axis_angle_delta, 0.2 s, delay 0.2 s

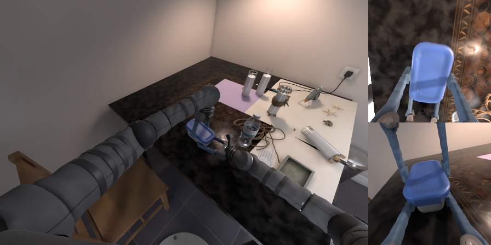R 611 -50 782, 63 71 -31, 75 -66 0, 77. L 643 -15 835, 7 8 -99, 75 -66 0, 97. Camera 101 10 1429, 70 9 -71, 12 -99 0

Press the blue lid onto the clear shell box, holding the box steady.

right rotation: 0.34 -0.88 -0.32 0.1; gripper: 6.7
left position: 0.1 0.1 -1.3; rotation: -0.75 0.66 0.00 5.4; gripper: 8.7
